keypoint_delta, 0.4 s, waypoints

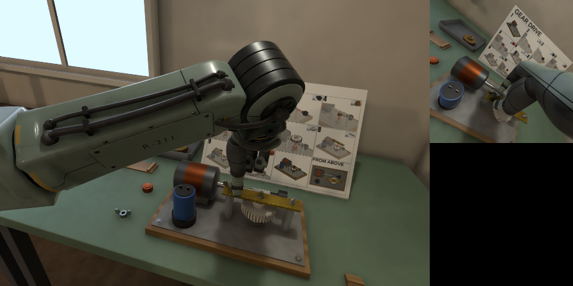R 70 290 379, 1 100 1, 26 -1 97, 12, tips 19 34 149, 20 78 150, 8 53 86, -13 49 79. Camera 410, 3 47 88, 100 -7 0

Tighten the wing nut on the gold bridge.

R498499497499500496501500504t500500500i500500500m499500503r500500500
